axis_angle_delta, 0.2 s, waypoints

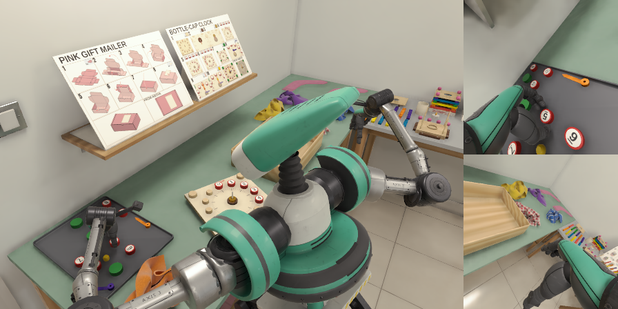R 223 -587 207, 1 2 -100, 65 -76 -1, 96, tips 15 -12 123, 21 106 124, 4 106 125, -13 107 122, -28 104 102. L 539 329 32, 0 -1 -100, -98 20 0, 37, tips 15 -20 124, 24 -73 126, 7 -72 125, -10 -41 66, -21 -39 60. Base. Camera -239 528 824, 61 -57 -55, -68 -73 1

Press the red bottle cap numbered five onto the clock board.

right position: 0.0 0.0 0.0; thumb: 0.0 0.0 0.0
left position: 0.0 0.0 -0.9; gripper: 3.7; thumb: 0.0 0.0 0.0; index: 0.0 0.0 0.0; middle: 0.0 0.0 0.0; little: 0.0 0.0 0.0
base: 0.0 0.0 0.0
